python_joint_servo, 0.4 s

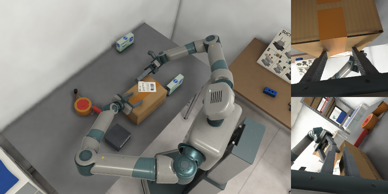R joints 64 65 -96 95 11 52 -63, 569 -225 160, 19 98 0, 41 -8 -91, 20. L joints 84 29 -104 106 126 -27 125, 510 -107 149, -17 -83 -53, 98 -20 0, 71. Torso joints 713. Base. Camera 138 652 1574, 20 -48 -86, -86 -50 8
right.servo_j([1.109, 1.136, -1.678, 1.653, 0.190, 0.901, -1.100])
right.gripper.move(0.020)
left.servo_j([1.462, 0.511, -1.813, 1.855, 2.196, -0.466, 2.175])
left.gripper.move(0.071)
torso.move(0.713)
base.move(0.000, 0.000, 0.000)

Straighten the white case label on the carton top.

right.servo_j([1.174, 1.121, -1.712, 1.621, 0.097, 0.964, -1.026])
left.servo_j([1.465, 0.509, -1.819, 1.855, 2.193, -0.467, 2.178])
